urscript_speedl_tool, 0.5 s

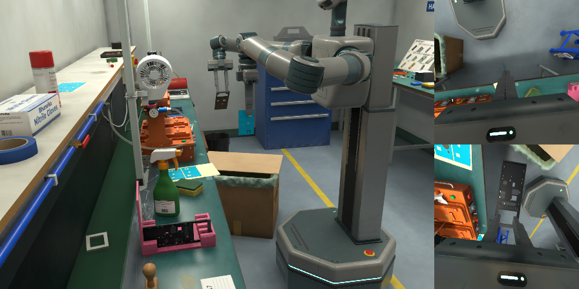R 14 415 1999, 5 92 -40, 99 0 13, 35. L 110 384 1462, 1 100 0, 13 -1 -99, 0. Base. Camera 632, -1 33 94, 100 3 0

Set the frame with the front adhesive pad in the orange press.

speedl(in_tool([-0.095, -0.021, 0.037, 0.01, -0.72, 0.00]), a=5) # right
rq_move(171) # right
speedl(in_tool([-0.088, -0.208, -0.021, 0.00, 0.00, 0.00]), a=5) # left
rq_move(255) # left
set_base([0.000, 0.000, 0.000])
